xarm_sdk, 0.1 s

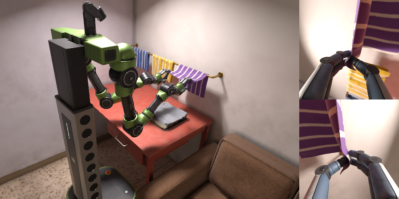R 669 -252 1158, 94 -7 33, -33 2 94, 0, tips 0 -5 141, 12 7 145, -12 7 144. L 686 -23 1156, 94 -7 32, 32 -3 -95, 0, tips 0 4 146, 12 -4 147, -12 -4 147. Base. Camera -538 -1050 1747, 62 62 -47, 72 -69 4
right.set_servo_cartesian([668.9, -251.6, 1157.7, 70.9, -0.2, 86.0])
right.set_gripper_position(0)
right.move_thumb(0.0, -5.2, 141.4)
right.move_index(11.5, 7.1, 144.8)
right.move_middle(-11.5, 7.3, 144.4)
left.set_servo_cartesian([685.9, -22.9, 1156.4, -71.4, -0.2, -94.6])
left.set_gripper_position(0)
left.move_thumb(0.0, 3.8, 145.9)
left.move_index(11.5, -4.0, 146.9)
left.move_middle(-11.5, -4.2, 146.5)
base.move(0.0, 0.0, 0.0)

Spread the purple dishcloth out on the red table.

right.set_servo_cartesian([659.0, -251.0, 1201.8, 70.7, -0.2, 85.9])
right.move_thumb(0.0, 9.5, 133.1)
right.move_index(11.5, -6.5, 138.6)
right.move_middle(-11.5, -5.3, 138.7)
left.set_servo_cartesian([677.3, -21.6, 1200.6, -71.2, -0.2, -94.5])
left.move_thumb(0.0, -21.9, 129.7)
left.move_index(11.5, 16.1, 135.7)
left.move_middle(-11.5, 14.9, 136.2)
base.move(0.2, 0.0, 0.0)
